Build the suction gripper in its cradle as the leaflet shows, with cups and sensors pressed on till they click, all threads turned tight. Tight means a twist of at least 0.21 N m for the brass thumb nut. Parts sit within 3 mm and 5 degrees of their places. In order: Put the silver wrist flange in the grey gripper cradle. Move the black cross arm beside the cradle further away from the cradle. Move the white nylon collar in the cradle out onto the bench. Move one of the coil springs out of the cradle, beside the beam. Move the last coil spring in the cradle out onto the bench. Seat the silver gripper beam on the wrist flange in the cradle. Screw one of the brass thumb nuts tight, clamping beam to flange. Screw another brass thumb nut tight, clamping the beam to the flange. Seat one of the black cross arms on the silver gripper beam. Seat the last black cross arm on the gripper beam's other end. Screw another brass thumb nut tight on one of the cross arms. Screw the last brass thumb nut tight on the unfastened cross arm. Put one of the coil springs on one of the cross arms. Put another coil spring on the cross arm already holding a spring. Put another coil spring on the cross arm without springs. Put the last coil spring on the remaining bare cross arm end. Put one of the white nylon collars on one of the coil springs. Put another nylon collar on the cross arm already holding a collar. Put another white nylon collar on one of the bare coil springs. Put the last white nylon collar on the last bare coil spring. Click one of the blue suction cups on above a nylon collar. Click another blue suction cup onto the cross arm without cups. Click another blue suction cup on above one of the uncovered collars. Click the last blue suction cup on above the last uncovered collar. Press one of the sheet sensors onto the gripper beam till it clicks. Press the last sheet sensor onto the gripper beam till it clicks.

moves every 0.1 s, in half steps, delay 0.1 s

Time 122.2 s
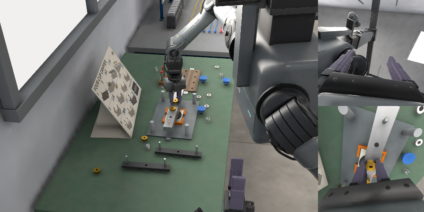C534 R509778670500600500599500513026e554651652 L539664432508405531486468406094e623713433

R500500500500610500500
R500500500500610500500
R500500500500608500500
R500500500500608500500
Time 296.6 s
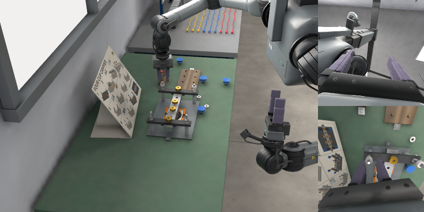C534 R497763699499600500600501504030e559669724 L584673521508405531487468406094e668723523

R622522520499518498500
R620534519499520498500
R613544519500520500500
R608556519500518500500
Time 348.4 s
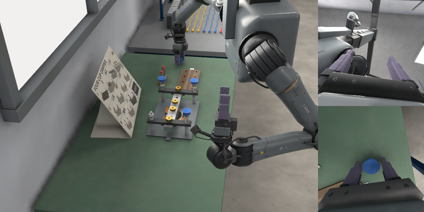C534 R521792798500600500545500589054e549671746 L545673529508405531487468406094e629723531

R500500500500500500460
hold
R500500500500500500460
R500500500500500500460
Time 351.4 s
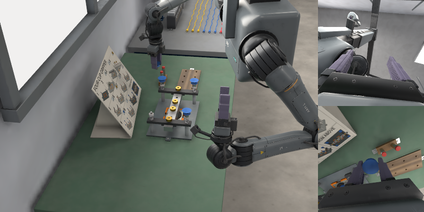C534 R487761730500600500545500589039e551660748 L545673529508405531487468406094e629722531

R474482385
R477482385
R482486381
R485486382
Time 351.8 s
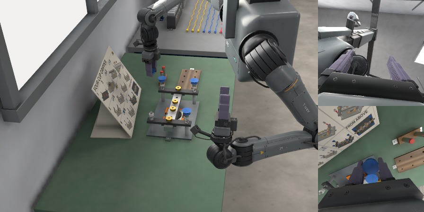C534 R481757704500600500545500589039e538660744 L545673529508405531487468406094e629723531

R487486382
R492484381e419500450
R496486380e419490444
R499486380e415474432
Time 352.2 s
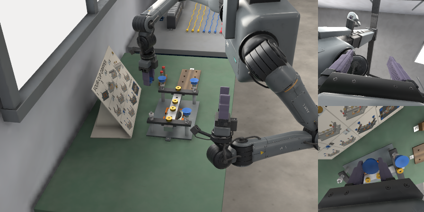C534 R479754677500600500545500589039e521661734 L545673529508405531487468406094e629723532

R503488379e415470422
R506488383e423470416
R511490386e432478411
R512496396e444494417
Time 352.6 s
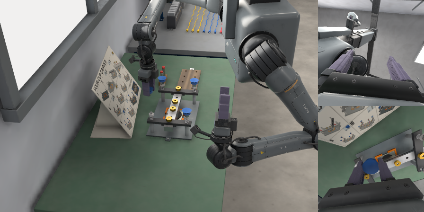C534 R480751651500600500545500589039e502655717 L545673529508405531487468406094e629723532

R510508420e460506434
R507514448e477512455
R504510476
hold
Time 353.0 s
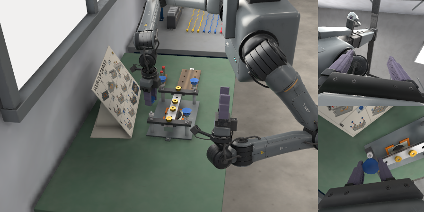C534 R482753635500600500545500589039e493655702 L545673529508405531487468406094e629723531

R500500500
hold
R500502500
R497514500
R496526498
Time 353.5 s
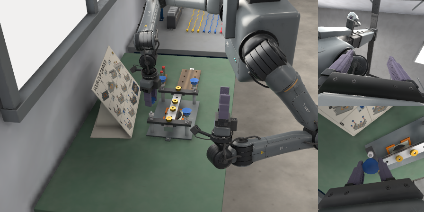C534 R482753635500600500545500589039e492656701 L545673529508405531487468406094e629723531

R498526497
R500520500
R498518501
R498516501
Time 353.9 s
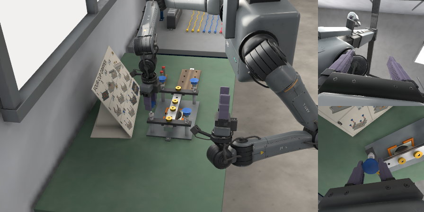C534 R481759634500600500545500589039e492659700 L545673529508405531487468406094e629723531

R500516500
R502516499
hold
R500502500
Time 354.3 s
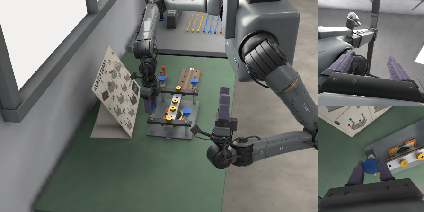C534 R481762635500600500545500589039e492661699 L545673529508405531487468406094e629723531

hold
hold
R500508500
R500516500
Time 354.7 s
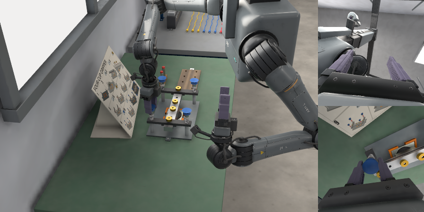C534 R481763635500600500545500589039e492662699 L545673529508405531487468406094e629723531

R500518500
R500520500
R500516500
R500508500
R500502500
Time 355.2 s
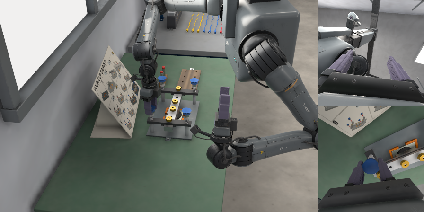C534 R481764635500600500545500589039e492663699 L545673529508405531487468406094e629722531

R500496500
hold
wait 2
R500500500
hold
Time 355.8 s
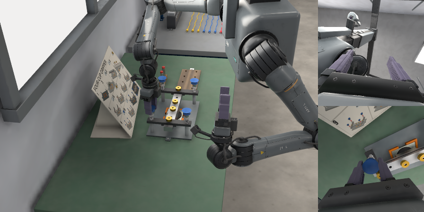C534 R481764635500600500545500589039e492663699 L545673529508405531487468406094e629723531

hold
hold
R500500500500500500511
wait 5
R501488502
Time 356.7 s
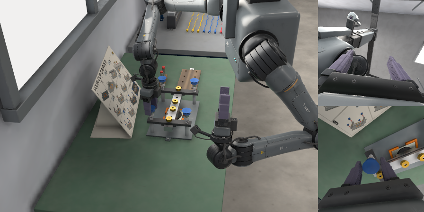C534 R481764635500600500545500589050e492663699 L545673529508405531487468406094e629723531

R501460504
R502446524500502500480
R507460569500508500500
R513480605500512500500
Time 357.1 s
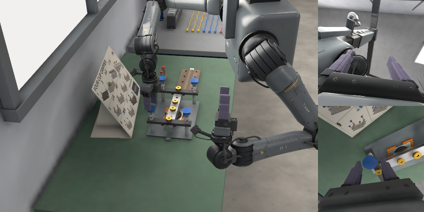C534 R481757637500600500546500589050e493659703 L545673528508405531487468406094e629722531

R517492620502514499500
R515498621502516499500e578490594
R514502620500516500500e587492586
R515504621500514500500e595498580
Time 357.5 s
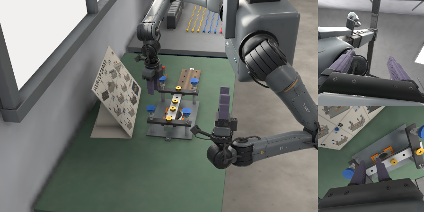C534 R484754662500600500555500583030e508656724 L545673529508405531487468406094e629723531

R515506624500514500500
R513506622500516500500
R515506621502516499500
R515506621502514499500
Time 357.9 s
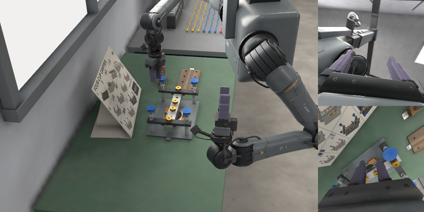C534 R488755690500600500565500576030e531657741 L545673529508405531487468406094e629723531

R515508621500514500500
R515510621501516502500
R513512622501516502500
R512512621500514500500
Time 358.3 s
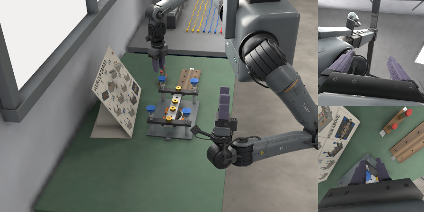C534 R491757717500600500573500568030e550658748 L545673529508405531487468406094e629723531

R514516620500514500500
R513526615500514500500
R513540605503514500500
R511550584503512500500
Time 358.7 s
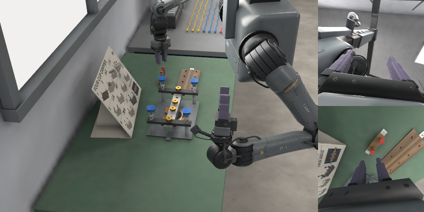C534 R494761744500600499580500560030e559659749 L545673529508405531487468406094e629723531

R505552545
R501544514
R498524501
hold
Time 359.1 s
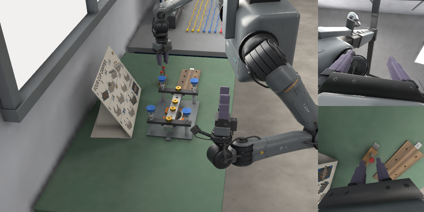C534 R496772756500600500583500556030e556660748 L545673529508405531487468406094e629723531

hold
hold
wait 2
R499500498
hold
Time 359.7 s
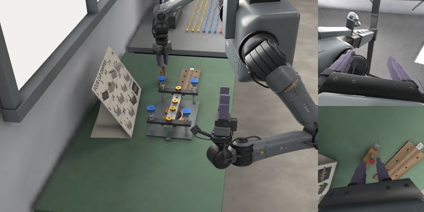C534 R496772755500600500583500556030e555660748 L545673529508405531487468406094e629723531

hold
hold
R503516500
R506532501
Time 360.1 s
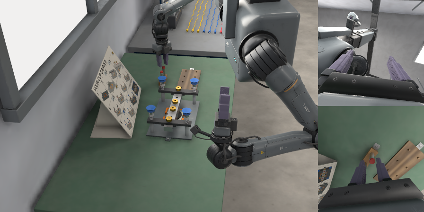C534 R495773755500600500583500555030e555660748 L545673529508405531487468406094e629723531

R506538501
R501538502
R500536500
R499530498
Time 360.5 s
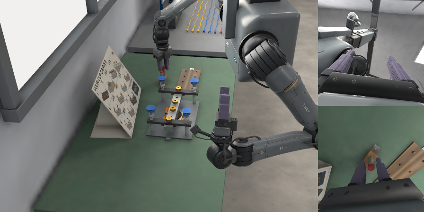C534 R496781756500600500583500555030e551662748 L545673529508405531487468406094e629723531

R500518500
hold
hold
R501498502500500500470
hold
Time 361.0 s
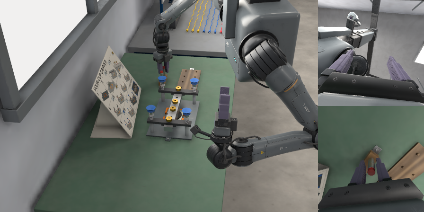C534 R496785755500600500583500556030e549663747 L545673529508405531487468406094e629723531

R500500500
hold
hold
hold
hold
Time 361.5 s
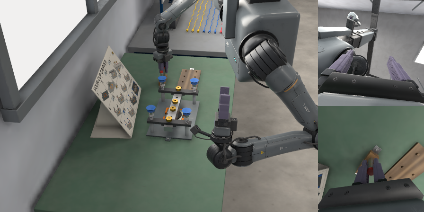C534 R496785756500600500583500556017e549663747 L545673529508405531487468406094e629723531

hold
hold
hold
R501500502
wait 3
R500480500
R500458500
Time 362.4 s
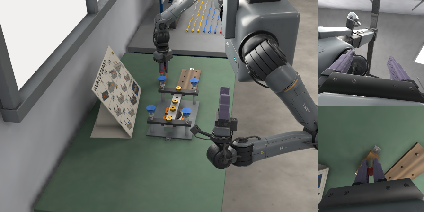C534 R496785756500600500583500556017e549663747 L545673529508405531487468406094e629723531

R500444500
R501434494
R503420475
R510414451
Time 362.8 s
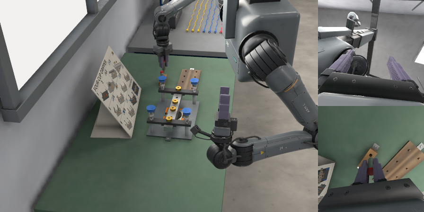C534 R497773755500600500583500556017e556660749 L545673529508405531487468406094e629723531

R517432422
R520458397
R523478384
R526488382
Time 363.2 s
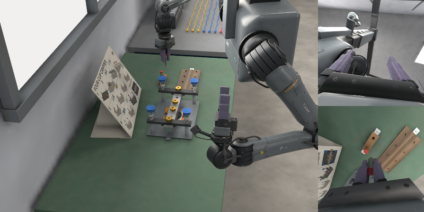C534 R500758739500600501583500556017e565658750 L545673529508405531487468406094e629723531

R525492380
R525496380
R525502380
R524504383
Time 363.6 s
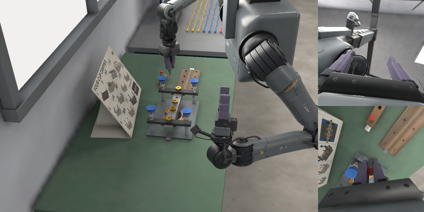C534 R505756712500600501583500555017e561658749 L545673529508405531487468406094e629723531

R522510387e419510485
R520516397e408506478
R513526430e430510479
R508534465
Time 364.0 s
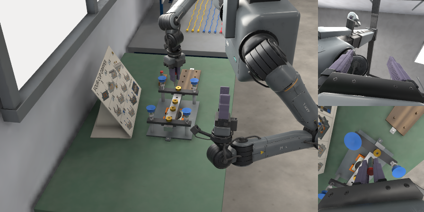C534 R510758687500600500583500556017e543660746 L545673529508405531487468406094e629722531

R506524485
hold
hold
hold
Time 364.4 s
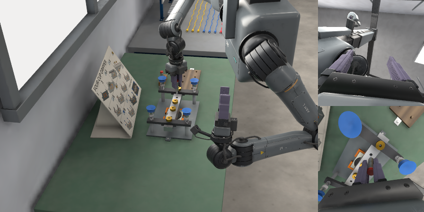C534 R512763682500600500583500556017e537662743 L545673529508405531487468406094e629723531

R498512501
R498524501
R498524501
R500520500
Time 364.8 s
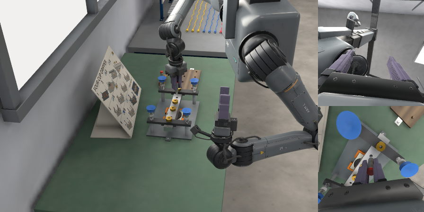C534 R511766683500600500583499556017e537663743 L545673529508405531487468406094e629723531

R501518502
R500516500
R500510500
hold
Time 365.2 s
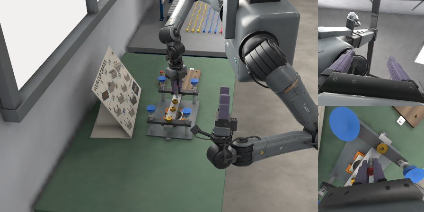C534 R511770683500600500583499556017e536664742 L545673529508405531487468406094e629723531

hold
R498506501
R498516501
R500518500
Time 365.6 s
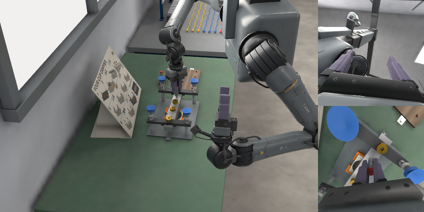C534 R511771683500600500583500555017e535665742 L545673529508405531487468406094e629723531

R500518500
R498518501
R498520501
R498514501
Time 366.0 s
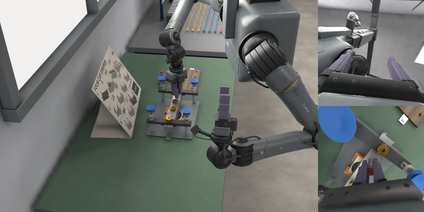C534 R512774683500600500583500556017e535666742 L545673529508405531487468406094e629723531

R500508500
R499500498
R499494498
hold
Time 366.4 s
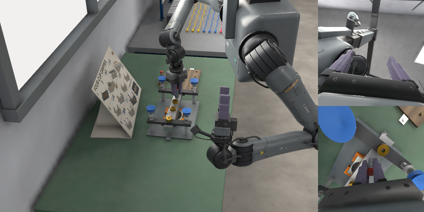C534 R512774683500600500583500556017e535666742 L545673529508405531487468406094e629723531

hold
hold
R500500500
hold
hold
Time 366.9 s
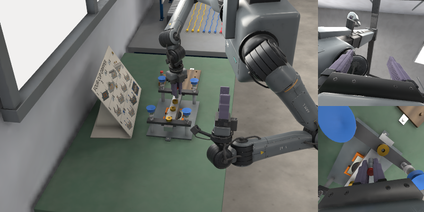C534 R512774683500600500583500556017e535666742 L545673529508405531487468406094e629723531

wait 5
R500500500500500500510
R500500500500500500509
hold
hold
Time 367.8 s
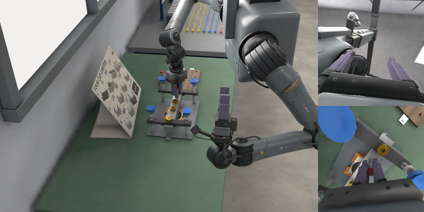C534 R512774683500600500583500556018e535666742 L545673529508405531487468406094e629723531

hold
hold
R500494500
R500468500
R498440504
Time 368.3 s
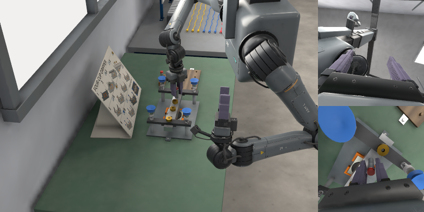C534 R512773683500600500583500556026e535666742 L545673529508405531487468406094e629723531

R492426519500494500500
R487428541500484500504
R479452573500474500500
R472480599500464500500
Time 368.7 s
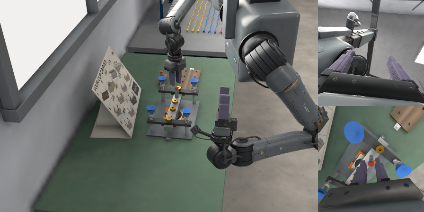C534 R510758687500600500580500560026e543661746 L545673529508405531487468406094e629723531

R469496609502460499500
R469504609502460499500
R467508609500460500500
R469510609500460500500
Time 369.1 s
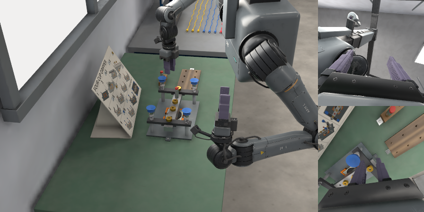C534 R503756710500600500559500581030e558658749 L545673529508405531487468406094e629723531

R468516607500460500500
R469524602501462502500
R475542587501468502500
R481556566500476500500
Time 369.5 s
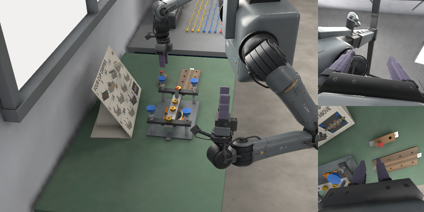C534 R496760734500600500533500595030e560658749 L545673529508405531487468406094e629723531

R490558536500486500500
R496546511501494502500
R501526502
R500508500
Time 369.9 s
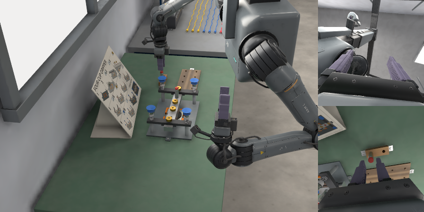C534 R494772744501600500521500598030e554660748 L545673529508405531487468406094e629723531

hold
hold
hold
R500502500
R500516497
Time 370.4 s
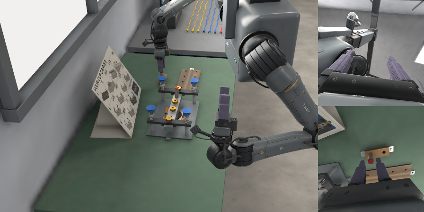C534 R494773744500600500521500598030e554661748 L545673529508405531487468406094e629723531

R500530497
R500538497
R500538500
R500534500e479504496
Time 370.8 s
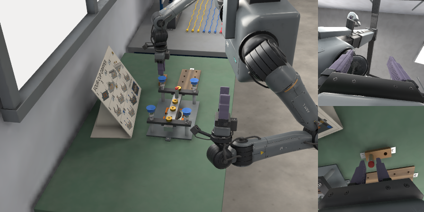C534 R494778743500600500521500598030e551662747 L545673529508405531487468406094e629723531

R500530500
R497516500
hold
hold
